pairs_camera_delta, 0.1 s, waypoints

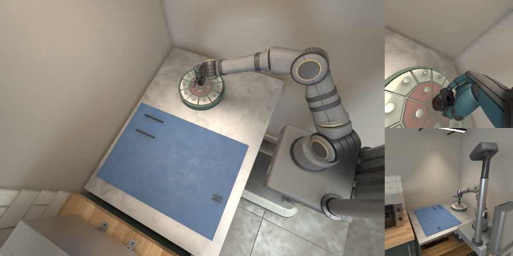R 35 -238 897, 9 35 93, -38 -85 36, 15, tips 0 19 103, 16 57 105, 5 37 53. Base. Camera 855, -10 -36 -93

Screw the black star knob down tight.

position x=+3 y=-3 z=-2 rotation rx=+0.1 ry=+1.0 rz=+0.6 grip=+2 thumb thumb_x=+0 thumb_y=-1 thumb_z=+0 index index_x=+1 index_y=+1 index_z=+0 middle middle_x=+0 middle_y=+0 middle_z=+0 | base forward=-1 left=+0 turn_left=+0.0
